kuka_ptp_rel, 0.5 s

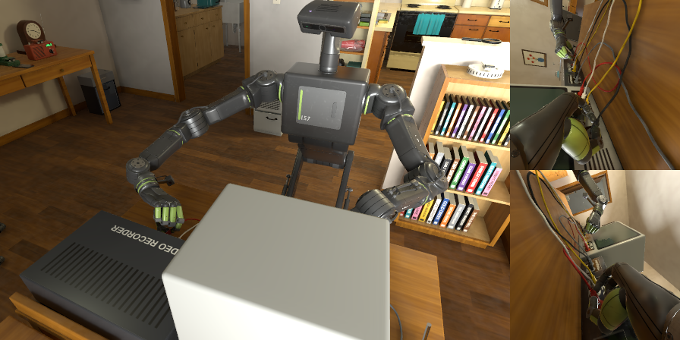R joints 65 43 -60 47 142 -59 -118, 668 -274 842, 61 36 -71, 2 89 47, 2, tips 18 34 107, 19 57 108, 6 45 62, -10 43 56, -22 42 51. L joints 63 28 -51 72 76 -57 -74, 662 110 843, 61 0 -80, 0 100 0, 2, tips 17 -34 107, 18 -57 108, 7 -45 62, -10 -43 56, -22 -42 51. Torso joints 305. Base. Camera 1121 150 1453, -77 -30 -57, -36 93 0

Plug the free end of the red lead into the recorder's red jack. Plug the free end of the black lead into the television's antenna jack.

R: PTP_REL {A1 1.02, A2 -2.29, A3 0.09, A4 -3.55, A5 -0.52, A6 -1.05, A7 -0.67}
R: GRIP(0.0)
L: PTP_REL {A1 -0.51, A2 -0.64, A3 -0.21, A4 -0.35, A5 -1.62, A6 2.29, A7 -0.57}
L: GRIP(0.0)
